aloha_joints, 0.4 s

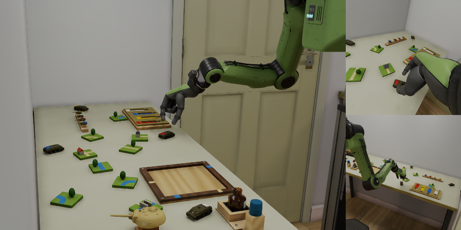R joints -13 31 117 -70 81, 439 -334 70, 31 19 -93, 54 -84 1, 21, tips 15 21 124, 15 72 125, 6 44 74, -10 40 66. Torso joints 769. Base. Camera 703 994 463, -20 -94 -27, -98 20 3
[-0.235, 0.541, 2.041, -1.220, 1.410, 0.22, 0.015, 0.021, 0.124, 0.015, 0.072, 0.125, 0.006, 0.044, 0.074, -0.010, 0.040, 0.066, 0.769, 0.000, 0.000, 0.000]

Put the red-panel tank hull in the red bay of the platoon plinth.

[-0.230, 0.545, 2.056, -1.238, 1.411, 0.22, 0.015, 0.021, 0.124, 0.015, 0.072, 0.125, 0.006, 0.044, 0.074, -0.010, 0.040, 0.066, 0.755, 0.000, 0.000, 0.000]
